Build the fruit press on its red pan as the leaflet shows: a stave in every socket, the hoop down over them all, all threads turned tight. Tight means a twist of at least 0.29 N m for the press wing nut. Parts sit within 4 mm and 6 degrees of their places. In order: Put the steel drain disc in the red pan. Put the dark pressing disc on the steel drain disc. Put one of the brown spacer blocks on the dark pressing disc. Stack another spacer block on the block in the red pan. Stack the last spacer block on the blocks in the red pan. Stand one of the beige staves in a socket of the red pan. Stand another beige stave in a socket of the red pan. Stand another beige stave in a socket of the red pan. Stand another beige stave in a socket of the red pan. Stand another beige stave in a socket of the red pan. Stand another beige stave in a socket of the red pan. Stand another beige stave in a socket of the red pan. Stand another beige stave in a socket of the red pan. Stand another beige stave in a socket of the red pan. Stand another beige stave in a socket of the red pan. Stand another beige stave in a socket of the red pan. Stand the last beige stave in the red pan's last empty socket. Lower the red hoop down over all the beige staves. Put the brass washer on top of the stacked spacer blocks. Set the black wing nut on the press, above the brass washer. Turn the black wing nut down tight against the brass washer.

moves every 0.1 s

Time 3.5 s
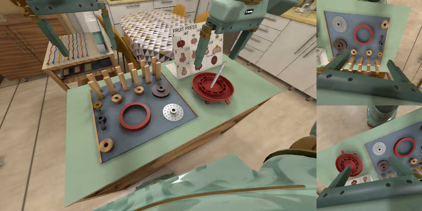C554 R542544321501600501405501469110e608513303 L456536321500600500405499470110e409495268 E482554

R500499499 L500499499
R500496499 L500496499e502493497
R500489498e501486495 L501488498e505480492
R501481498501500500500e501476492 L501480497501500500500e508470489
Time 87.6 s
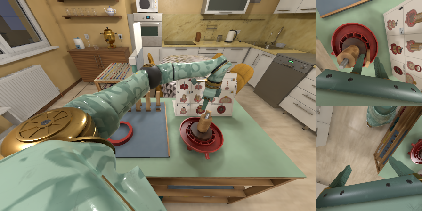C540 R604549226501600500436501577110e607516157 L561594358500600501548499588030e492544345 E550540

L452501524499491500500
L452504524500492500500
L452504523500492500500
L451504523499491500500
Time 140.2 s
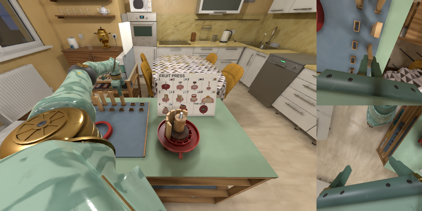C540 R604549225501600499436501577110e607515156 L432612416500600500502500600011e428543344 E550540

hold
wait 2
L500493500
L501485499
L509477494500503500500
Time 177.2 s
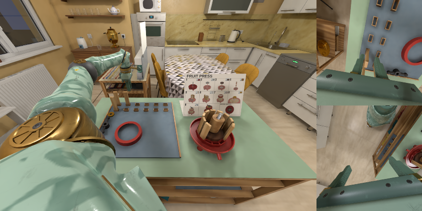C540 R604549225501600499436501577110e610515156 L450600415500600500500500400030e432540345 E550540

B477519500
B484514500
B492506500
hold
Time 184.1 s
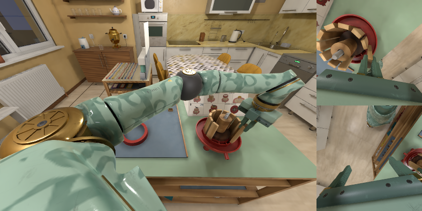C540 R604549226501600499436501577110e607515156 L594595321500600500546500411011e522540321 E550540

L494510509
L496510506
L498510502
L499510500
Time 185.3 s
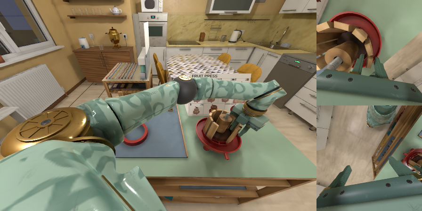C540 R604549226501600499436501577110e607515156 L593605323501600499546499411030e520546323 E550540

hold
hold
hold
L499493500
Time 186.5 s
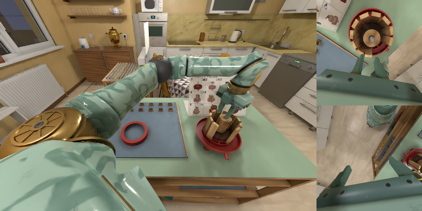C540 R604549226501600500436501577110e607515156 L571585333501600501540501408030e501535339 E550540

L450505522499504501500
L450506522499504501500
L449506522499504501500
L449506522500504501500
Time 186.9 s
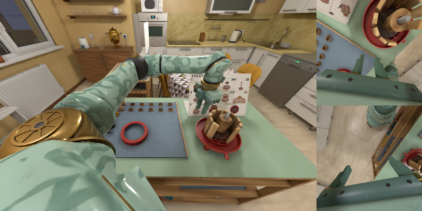C540 R604549226501600500436501577110e607515156 L550588343501600500534500406030e480536349 E550540

L449506522500504501500
L449506522499505501500
L449506523499505501500
L450506523500504500500
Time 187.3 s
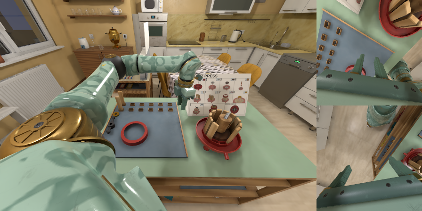C540 R604549226501600500436501577110e607515156 L528590354501600500528500404030e458537351 E550540

L450506522500504501500
L449505522500504501500
L450505522500504501500
L450505522499504501500
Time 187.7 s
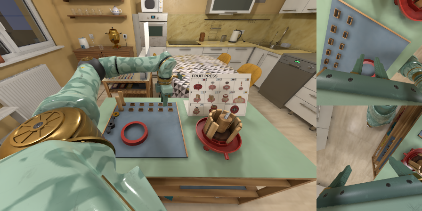C540 R604549226501600500436501577110e607515156 L506593364500600500521500402030e437539348 E550540

L451505522499504500500
L451505522500504500500
L450505522501504501500
L450505522500504501500
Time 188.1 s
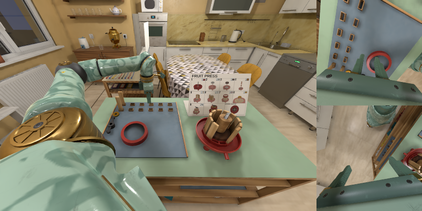C540 R604549226501600500436501577110e607515156 L485595374500600500515500401030e422540341 E550540

L451505521500504500500
L451505521500504500500
L450505522500504501500
L451505522501504501500
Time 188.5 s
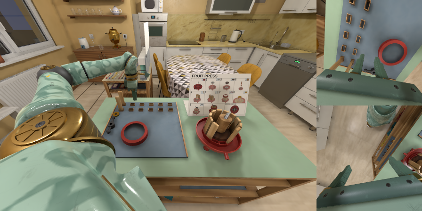C540 R604549226501600500436501577110e607515156 L463597384500600500509500400030e411541334 E550540

L451505522501504500500
L451505522500504500500
L452505522500504501500
L455505520501504501500
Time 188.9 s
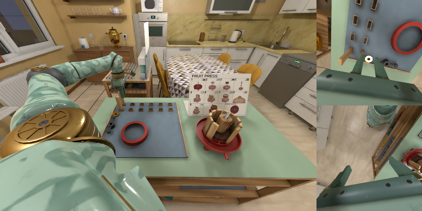C540 R604549226501600500436501577110e607515156 L442600394500600500502500400030e407541331 E550540

L460505517501503500500
L471504513500502500500
L482503508500502501500e501503502
L493501504e500503501
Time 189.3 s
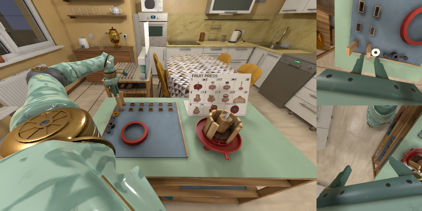C540 R604549225501600499436501577110e607515156 L431601399500600500499500400030e407541330 E550540

Le499501500
hold
hold
L500506500
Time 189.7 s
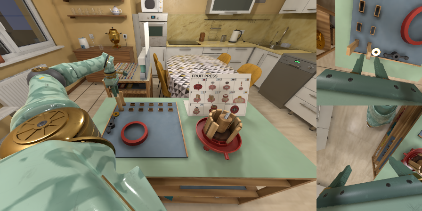C540 R604549226501600499436501577110e607515156 L431602399500600500499500400030e407542331 E550540

L500512500500501500500
L499517500
L499521500
L500518500
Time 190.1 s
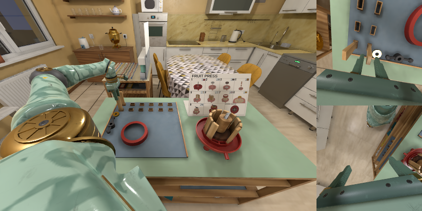C540 R604549226501600499436501577110e607515156 L431610399500600500498500400030e408542331 E550540

L500512499
L500505499
hold
L500500500
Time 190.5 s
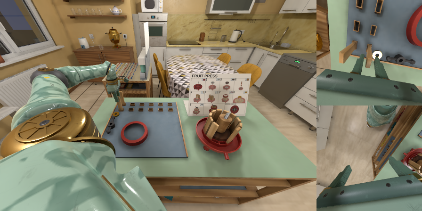C540 R604549226501600499436501577110e607515156 L431612399500600500498500400030e408542332 E550540

L500500500500500500470
hold
hold
hold
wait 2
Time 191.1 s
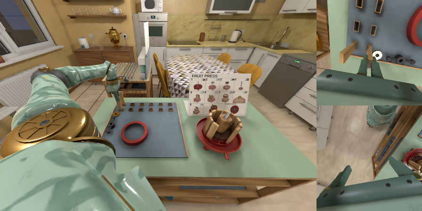C540 R604549226501600499436501577110e607515156 L431612399500600500498500400011e408542332 E550540

L500493500
L502486499
L508479495
L518474490
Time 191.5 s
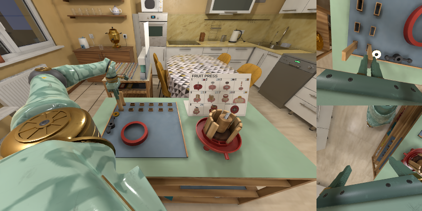C540 R604549225501600499436501577110e607515156 L432607398500600500498500400011e407542331 E550540

L530477484
L540483478
L546486476e501502502
L547487476e504502505
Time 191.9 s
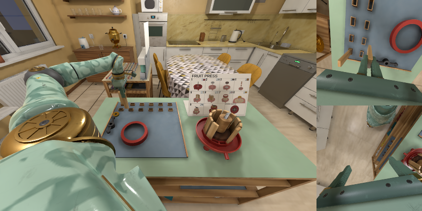C540 R604549225501600499436501577110e607515156 L448598389499600501498501400011e406541330 E550540

L547488476e508500507
L546488475
L546487475499501499500
L547487475
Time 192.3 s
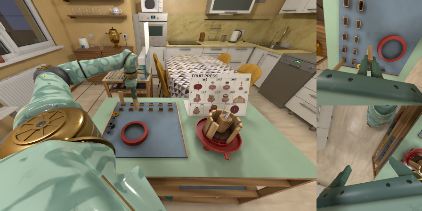C540 R604549225501600499436501577110e607515156 L468593379500600500498500400011e411541334 E550540

L547488476
L546488476500500500500
L546487475
L546487475e530493518
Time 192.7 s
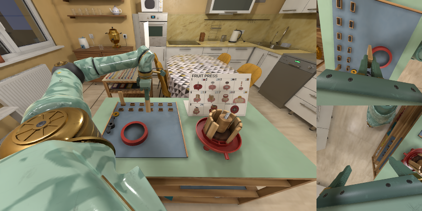C540 R604549225501600499436501577110e607515156 L489587368500600500498500400011e421540341 E550540

L546487476
L546487476500501499500
L546487475
L546487475
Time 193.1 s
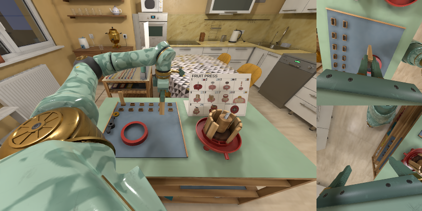C540 R604549225501600499436501577110e607515156 L509582357500600501497501400011e437537348 E550540

L545487476
L545487476
L546487475
L546487475
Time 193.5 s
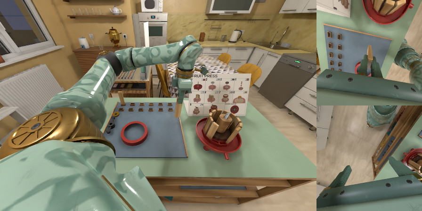C540 R604549225501600499436501577110e607515156 L529577346500600500497500400011e458534351 E550540

L546487476500501500500
L545487476
L545487476
L545487475
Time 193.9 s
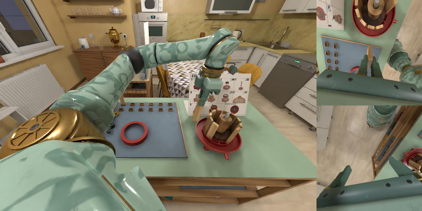C540 R604549226501600499436501577110e607515156 L549571335499600500496500400011e479529348 E550540

L545488475
L545491476
L543502478
L540517480
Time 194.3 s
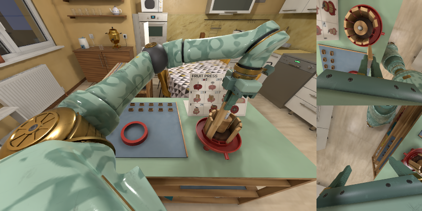C540 R604549226501600499436501577110e607515156 L569568324499600500496500400011e499526339 E550540

L532532484
L524543488
L519544491500501499500
L516539492
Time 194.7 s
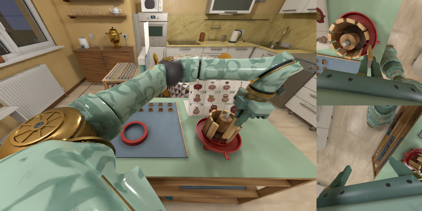C540 R604549225501600499436501577110e607515156 L581585317499600500496500400011e510536333 E550540

L512528494
L507517497
L502508500
L500502500
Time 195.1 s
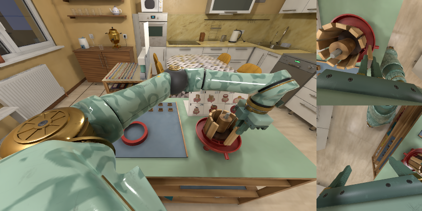C540 R604549226501600499436501577110e607515156 L584593316500600500495500400011e513541330 E550540

hold
hold
L499503505
L499506510
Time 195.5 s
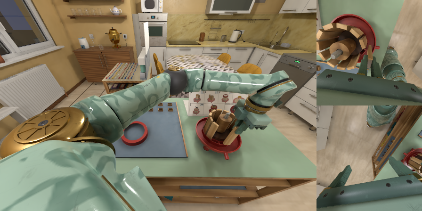C540 R604549226501600499436501577110e607515156 L584594317500600500495500400011e513541330 E550540

L499508512
L499510512
L498510508
L499510503
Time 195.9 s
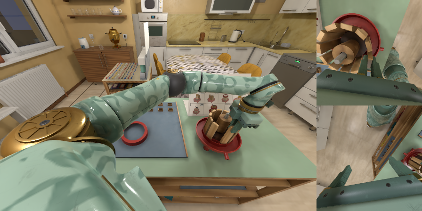C540 R604549225501600499436501577110e607515156 L584599321500600500495500400011e512543331 E550540

L499510501
L499511500
L500510500
L500508500
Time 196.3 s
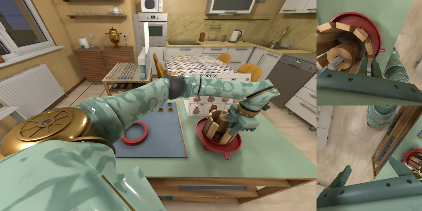C540 R604549225501600499436501577110e607515156 L584603321500600500495500400011e512546331 E550540

L499505500
hold
hold
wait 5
L499500500500500500519
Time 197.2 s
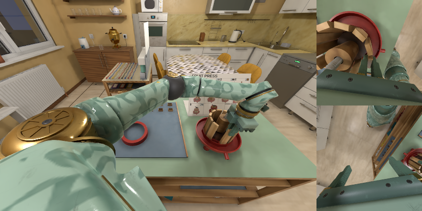C540 R604549226501600499436501577110e607515156 L584604321500600500495500400011e512547331 E550540

hold
hold
hold
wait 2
L499493500
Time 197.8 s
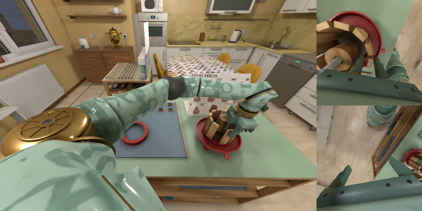C540 R604549226501600499436501577110e607515156 L584604321500600500495500400030e512547331 E550540

L499485501
L494474503
L487468507501500500500e488485510
L473475515
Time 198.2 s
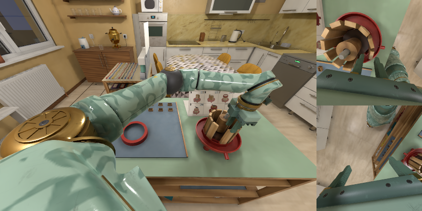C540 R604549226501600499436501577110e607515156 L581595323500600500495500400030e509542334 E550540

L461488523
L455498527
L454502528
L453503527499499500500
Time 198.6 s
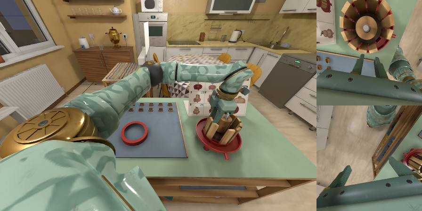C540 R604549226501600499436501577110e607515156 L563592334501600501495501400030e491541345 E550540

L453503527
L453504527
L453504527500500501500
L453503528
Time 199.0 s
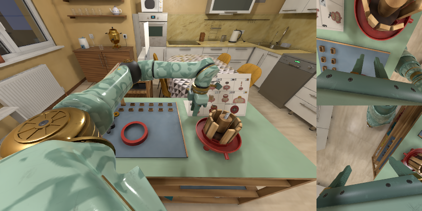C540 R604549226501600500436501577110e607515156 L543593346501600500496501400030e470541351 E550540

L453503528
L453503527500499501500
L454503527
L454503527
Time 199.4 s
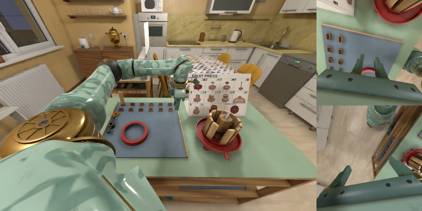C540 R604549226501600500436501577110e607515156 L523595359501600501497501400030e450541351 E550540

L454503527
L453503527
L453503527
L454503527
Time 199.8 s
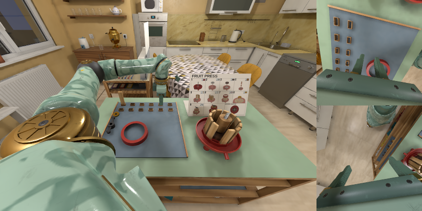C540 R604549226501600500436501577110e607515156 L503596371501600500497500400030e434541347 E550540

L454503527500499500500
L454502527
L454502527
L454502527
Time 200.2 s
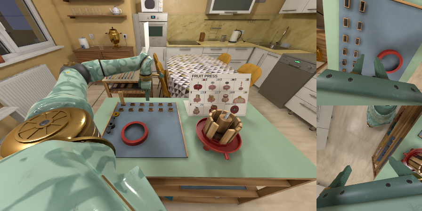C540 R604549226501600500436501577110e607515156 L483598384501600500498500400030e423541342 E550540

L454503527
L455503527
L454503527500499501500
L454502527
